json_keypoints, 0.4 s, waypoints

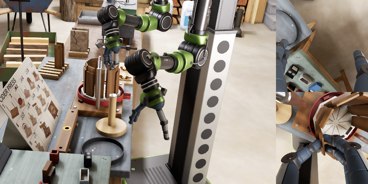R 342 -69 224, 2 -10 -100, 24 -97 10, 1, tips 0 -9 144, 12 8 146, -12 9 146. L 355 453 210, 0 0 -100, -50 86 0, 126, tips 0 75 145, 12 -74 147, -12 -74 147. Base. Camera 838 1478 905, -35 -83 -44, -93 35 8
{"right": {"points": [338.9, -57.1, 343.5, 339.1, -58.7, 223.1, 344.1, -78.8, 225.1], "thumb": [0.0, -9.4, 144.5], "index": [11.5, 8.3, 146.1], "middle": [-11.5, 8.7, 146.1]}, "left": {"points": [355.9, 453.6, 330.4, 318.5, 516.3, 210.4, 392.1, 390.1, 210.5], "thumb": [0.0, 75.2, 145.4], "index": [11.5, -74.1, 146.5], "middle": [-11.5, -74.1, 146.5]}, "base": [0.0, 0.0, 0.000]}

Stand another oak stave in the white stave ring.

{"right": {"points": [339.0, -56.9, 331.8, 339.2, -59.0, 211.4, 344.0, -78.3, 213.4], "thumb": [0.0, 13.3, 132.2], "index": [11.5, -10.6, 136.2], "middle": [-11.5, -9.8, 137.3]}, "left": {"points": [355.8, 453.6, 330.4, 318.5, 516.4, 210.4, 392.1, 390.2, 210.5]}, "base": [0.0, 0.1, 0.000]}
